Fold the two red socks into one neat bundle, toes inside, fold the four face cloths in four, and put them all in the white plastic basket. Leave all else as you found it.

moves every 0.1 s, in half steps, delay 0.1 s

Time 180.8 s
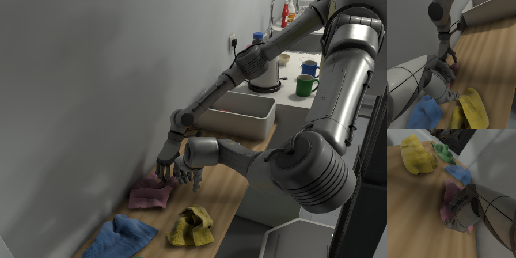C533 R466697474497600496446495416027t515529634i525572635m506573635r489573631e549602521 L488668431500600500547500412035t514475634i525424635m507424635r489424632e543581342

hold
Ri499502501
hold
R509500505
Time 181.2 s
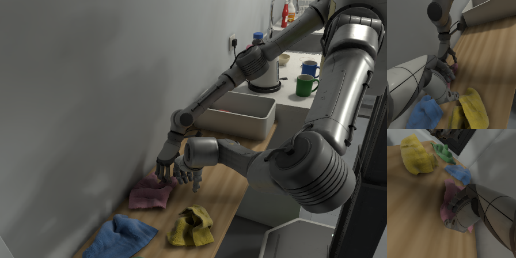C533 R466698473497600496446495416027t515529634i525571635m506572635r489573631e549602520 L488668431500600500547500412035t514475634i525424635m507424635r489424632e543581342

Rt500501500i500501501m500498500r500498500
R509500505t500503500i500499500m500499500r500495500
R507498504500500500500t501513497i500494498m500496498r500494500
Rt502524492i499487496m500493497r500495500
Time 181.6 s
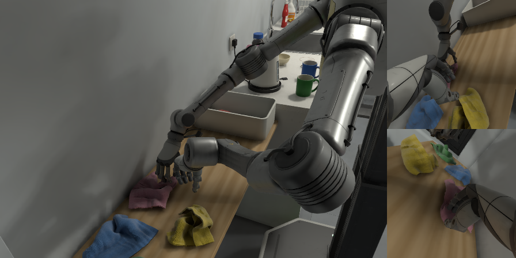C533 R466697473497600495446495416022t516533634i524570635m506571635r489569631e549602523 L488668431500600500547500412035t514475634i525424635m507424635r489424632e543581342

R509500505499500502500t503530488i498483495m500490497
Rt502522491m500492498r500498500
R508496507499500502500t500512495i499491497m500494499r500497500
R507496504t500511495i499489496m500496499r500496500
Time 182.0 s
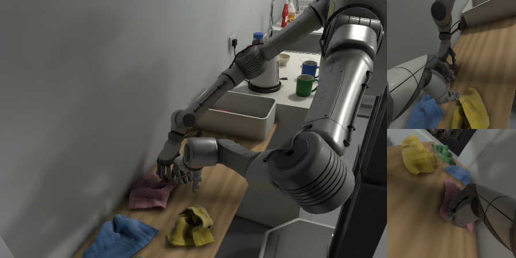C533 R466698474497600495446494416000t520553627i523562633m506561632r489566631e549603525 L488668431500600500547500412035t514475634i525424635m507424635r489424632e543581342

R506498501497500501500t500512495i499487496m500496500r500496500
R507498499t500513494i499486495m500496499r500496500
R508498502499500502500t500513494i499485495
R507498504499500502500t500514493i498484494m500496499r500497500
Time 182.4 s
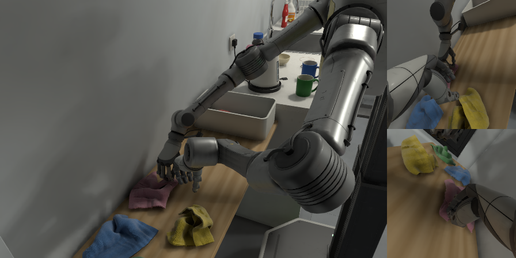C533 R466698474496600493447492416000t520554628i525561634m506558632r489561632e550604525 L488668431500600500547500412035t514475634i525424635m507424635r489424632e543581342

R507500504497500501500t500514493
Rt500515493m500496499r500498500
Rt501515493i497484493r500498500
Rt501515492
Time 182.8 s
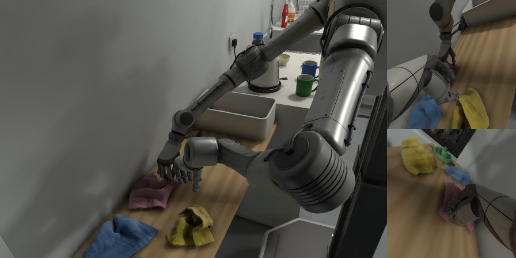C533 R466698474496600492447491416000t520554628i525561634m506555632r489558632e550604523 L488668431500600500547500412035t514475634i525424635m507424635r489424632e543581342

R508498502t501516492i497483493m500497499r500498500
R508500502t501516492
Rt501516492
Rt501516492i496482493m499497499
Rt501516492r500499500
